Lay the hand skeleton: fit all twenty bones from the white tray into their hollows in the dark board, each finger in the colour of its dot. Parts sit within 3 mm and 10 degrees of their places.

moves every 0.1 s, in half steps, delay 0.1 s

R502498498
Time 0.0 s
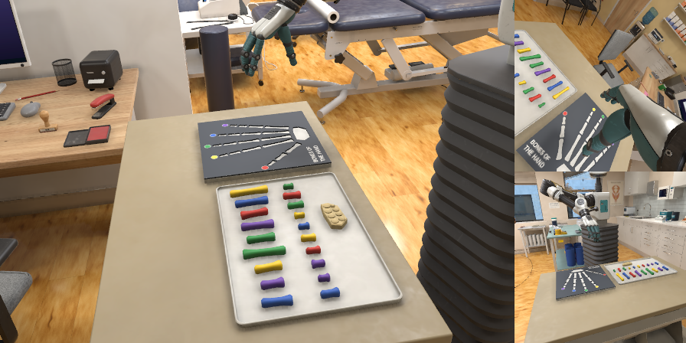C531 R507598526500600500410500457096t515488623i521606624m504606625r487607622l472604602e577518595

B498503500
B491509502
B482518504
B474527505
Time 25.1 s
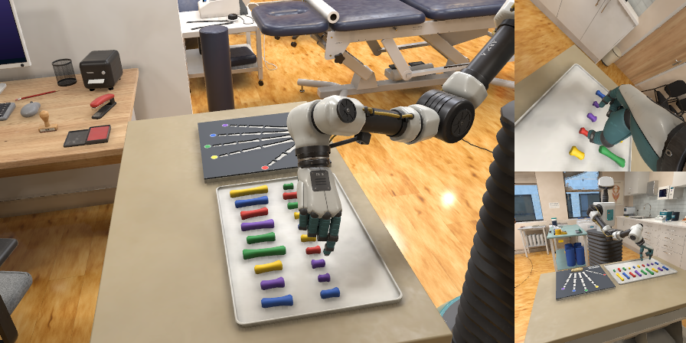C531 R523649426491600498515500401034t515513624i515580625m506543574r490540566l478539559e595613479

B543486501
R506494500500500500500 B540487501
B535489501
B527491501
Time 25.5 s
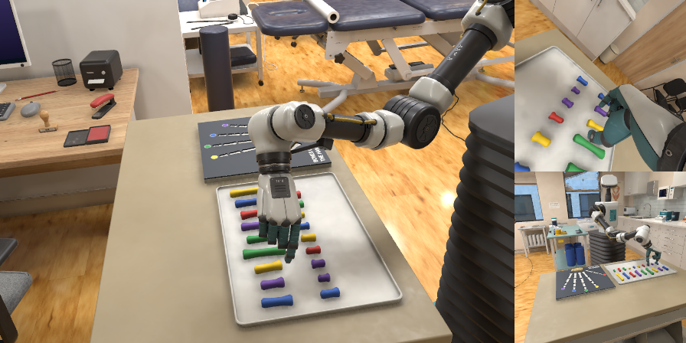C531 R506649422491600498516500401034t515513624i515580625m506543574r490540566l478539559e578614475

B519494501
B509497500
hold
hold
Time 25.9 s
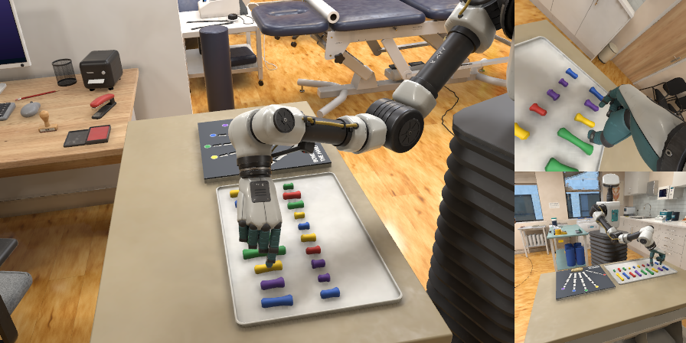C531 R499649420491600498516500401034t515513624i515580625m506543574r490540566l478539559e569614473

hold
hold
hold
hold
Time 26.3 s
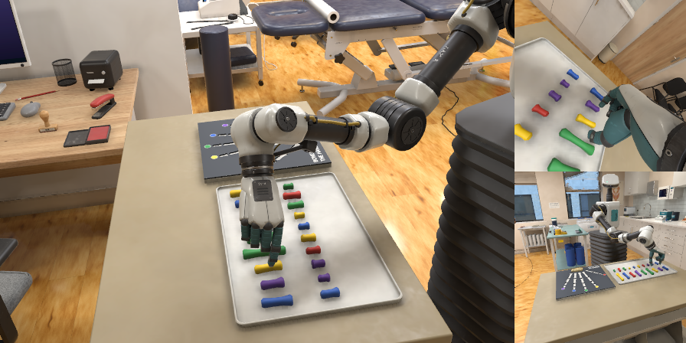C531 R500649420491600499516500401034t515513624i515580625m506543574r490540566l478539559e569613473

hold
hold
hold
hold
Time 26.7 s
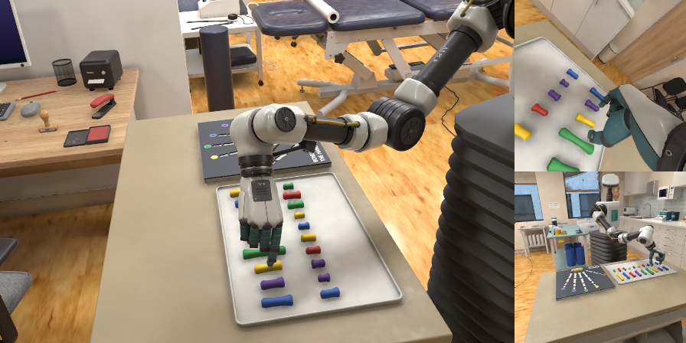C531 R499649420491600498516500401034t515513624i515580625m506543574r490540566l478539559e569614473

R502516500t500504500i500497500
R502532502t500512500i500488500
R504530504t500512500i500488500
R502512502t500511500i500489500
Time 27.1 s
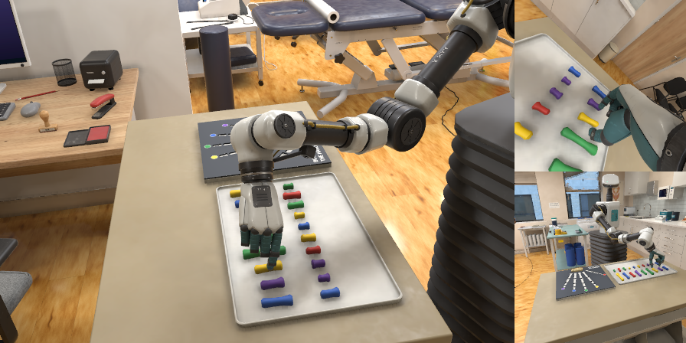C531 R499653421491600499516500401023t515520625i515573626m506543574r490540566l478539559e569614474

Rt500503499i500496499
Rt500502500i500497500
Rt500501499i500496499
Rt501506499i501492499m500500498r500500498l501501498
R504506500t500501500i500499500m500500501r500500501l501500500
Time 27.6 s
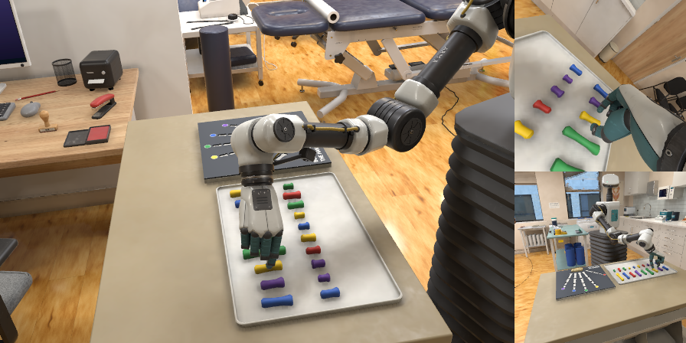C531 R499654421491600498516500401013t515527624i515565625m507543574r490540566l478539559e569614474

R504516500t500504500i500497500m499500500r500500499l501500500
R504522500t499499501i499504501m500500501r500500501l500500501
R502518498
hold
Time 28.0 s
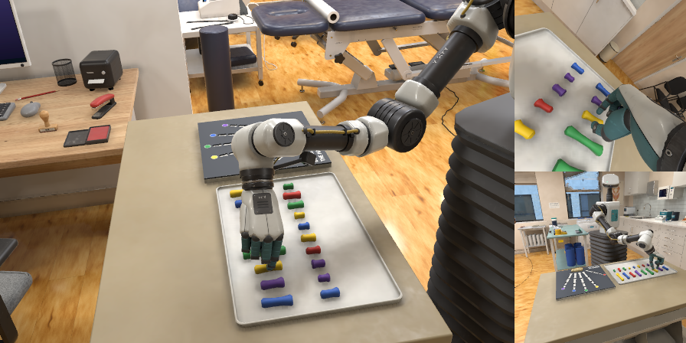C531 R499657421491600498516500401007t515530624i516562625m506543574r490540565l479539559e570615474

Rt500499500
hold
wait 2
R502500500t500505500i500494500
R502504500
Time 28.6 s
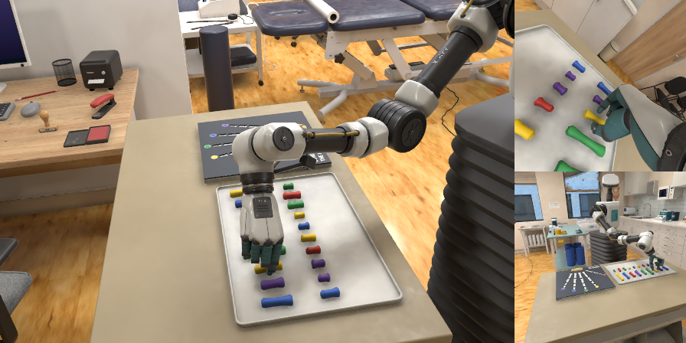C531 R499658421491600498516500401010t515529624i515565626m507543574r490540566l479539559e570615474

Rt500505500i501494500
Rt500504500i501494500
R502496500500498500500t500504500i501494500
Rt500502499i500496498
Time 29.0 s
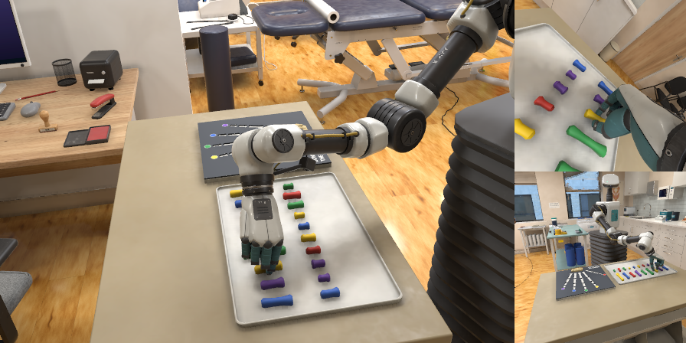C531 R499659421491600498516500401002t515534625i516558626m507543574r490540566l479539559e570615474

Rt501506498i501493497m500500499r500500499l500500499
Rt501511496i502490496m500500497r500500497l500500497
Rt501512496i502490496l501500497
R502492498t501512496i502489496m500500497r500500497
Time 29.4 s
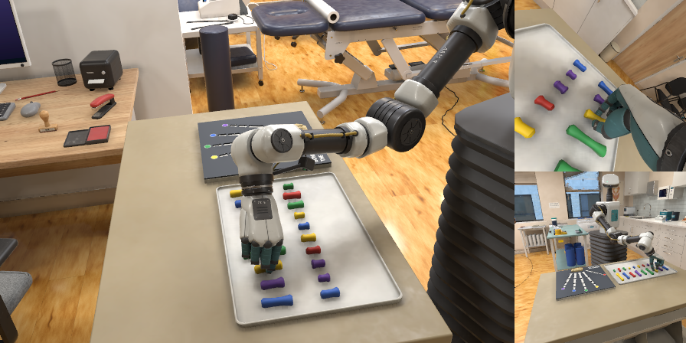C531 R499659421492600498517500401001t515534624i516556625m507544572r490540564l479539557e569615474

R504484498m500500497r500500497l501501498
R502470504t501511497m500500497l500500498
R502458516m500500497r500500497l500500498
R499454538m500500497l500500498
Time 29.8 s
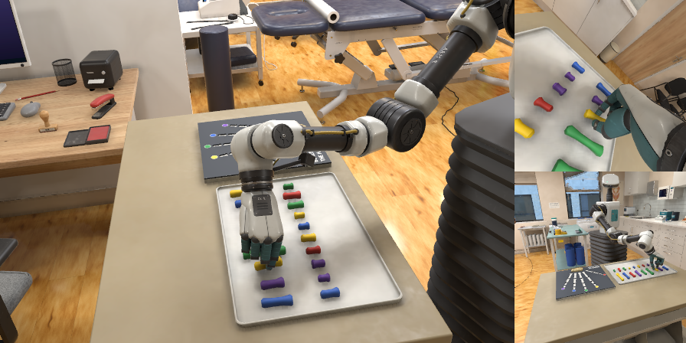C531 R499656421491600498517500401001t515535624i516556625m507544568r490540561l479540555e569615474

R497458566m500500497r500501497l500501498
R496468594500498500500
R494480616500496498500m500500497r500501498l500501498
R492492630500496498500
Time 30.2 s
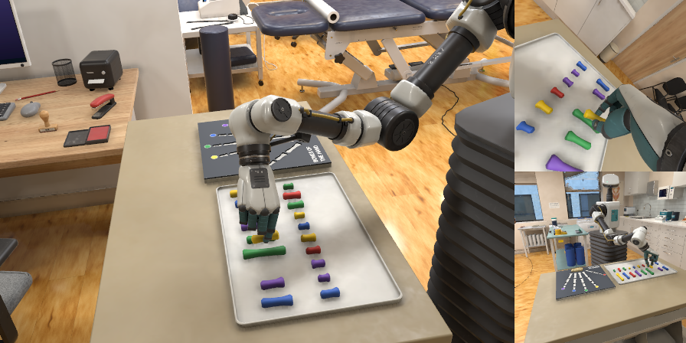C531 R498649435491600498517500402001t515535624i516556625m507544565r490541558l479541553e568618482

R492496634500496498500
R492496634500496500500m500501499r499501499l500501499
R492496634500496500500
R492496634502496500500
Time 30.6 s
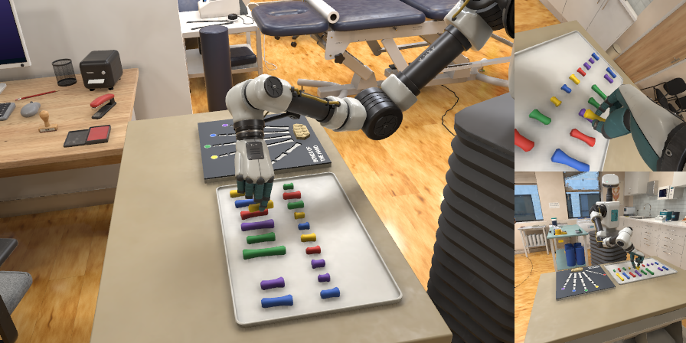C531 R496649460491600498520499402001t515535624i516556625m507544563r490542556l478542551e566621502

R492496634502496500500
R492496634500496500500
R492496632500496498500
R492496632500496498500
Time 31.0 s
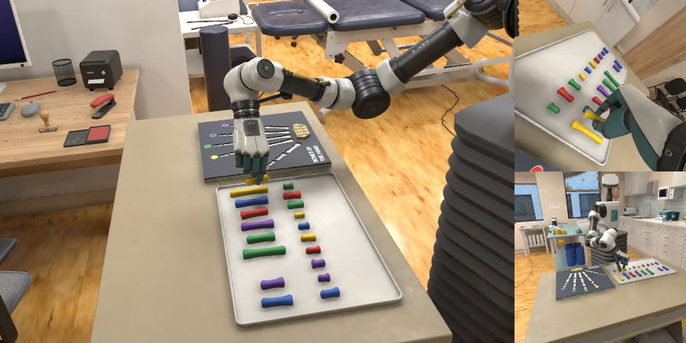C531 R494649486491600498523500403001t515535624i516556625m507545563r490542556l478542551e565618525

R492496632
R492496632500496500500
R492496636
R494498628500496500500
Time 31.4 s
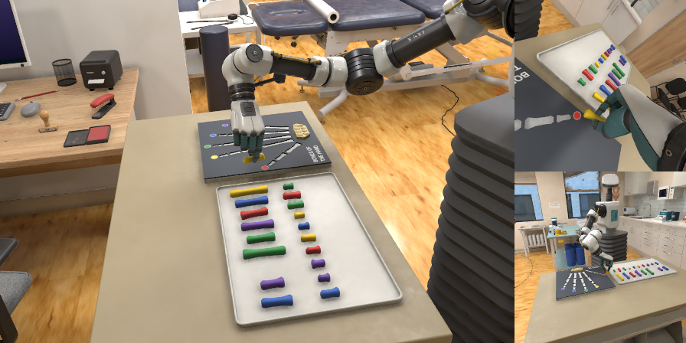C531 R492649512492600497525500403001t515535624i516556625m507545563r490542556l478542551e565610542

R494500614
R496506594502498500500t502511496r500501499
R497514572502498500500
R501518544
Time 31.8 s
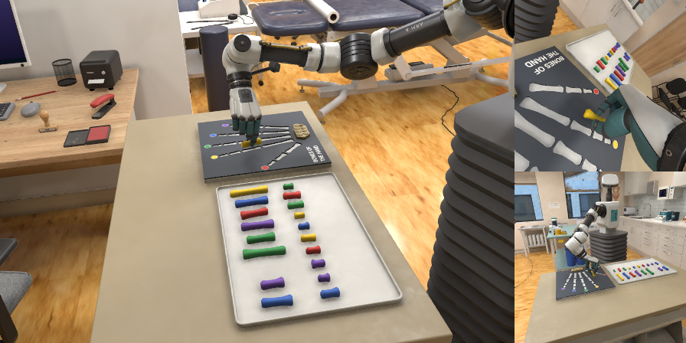C531 R490651533492600497527499404001t515535624i516556625m507545563r490542556l478542551e563602548

R502520520
R504514504
hold
hold
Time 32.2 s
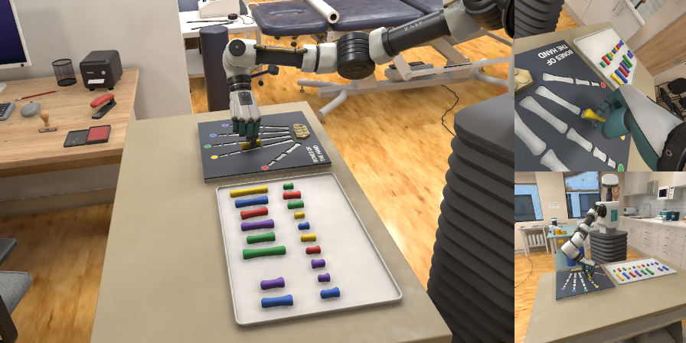C531 R490655538492600497527500404001t516535624i516556625m507545563r490543556l478542551e561601546

hold
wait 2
R504502500
R506506500500498500500
R506506500
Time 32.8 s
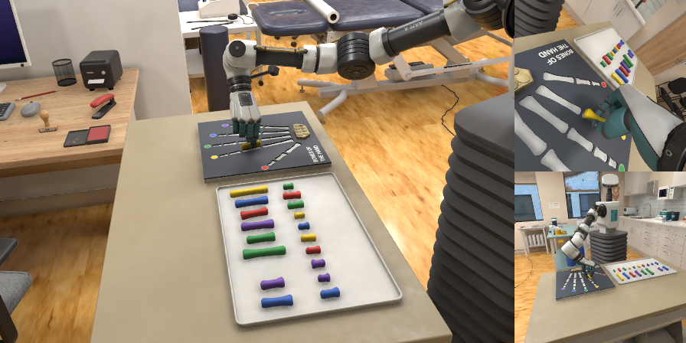C531 R490655538492600498527500404001t516535624i516556625m507545563r490543556l478542551e561601546

R504504498
hold
hold
hold
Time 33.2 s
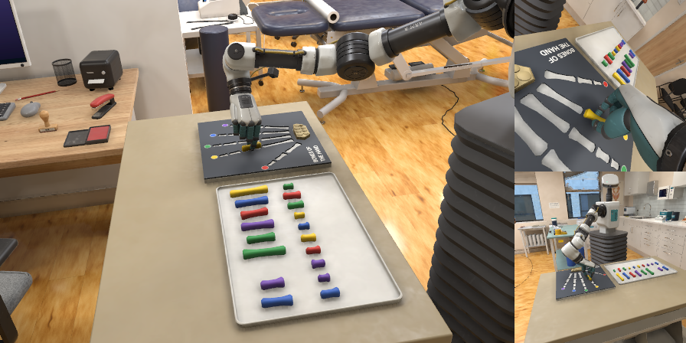C531 R490656538493600497528500404001t516534624i517556625m507545563r490543556l478542551e561601545

Rt501506499i500495499
Rt500501500i500500501
Rt500498500i500502500
Rt500496499i500505499
Rt500495499i499509499m500500502r500499502l500499501
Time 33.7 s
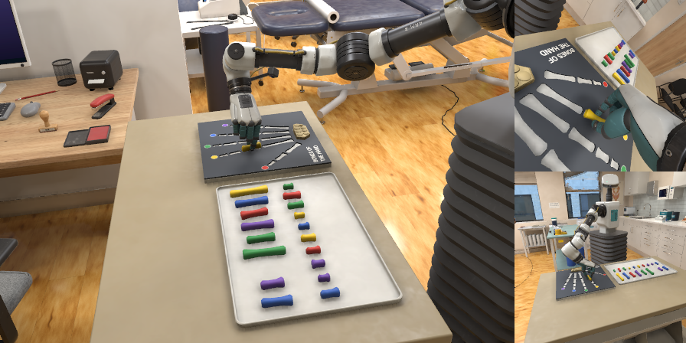C531 R490656538492600497528500404003t515533624i516557626m507545563r490543556l478542551e561601545

Rt500495500i499510500m500497504r500498506l501497503
Rt500495501i499509501m500499507r500499504l500499504
Ri499507501m500500504r500499503l501499503
R506490500t500502500i499501500m499501507r500499506l501499506
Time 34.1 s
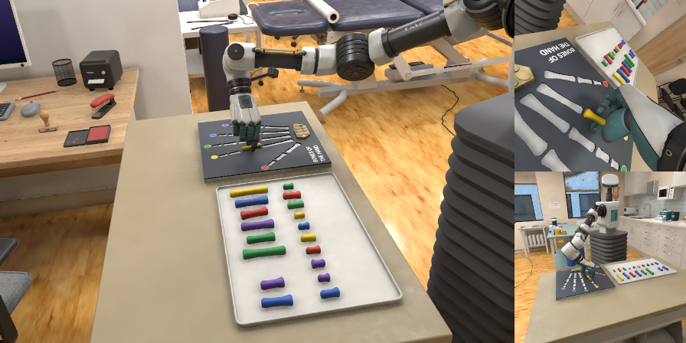C531 R490657538493600497528500404011t515527624i516565625m507543567r490541560l478540553e561601545

R506480500t500508499i500494499m499500504r500500504l501499504
R504470490t501512497i502489497m500500499r500501499l500501500
R505464470500502498500t501510498i502490498r500500497l501500497
R505468442502504496500t499495501i499504501m500500502r500500502l500500502
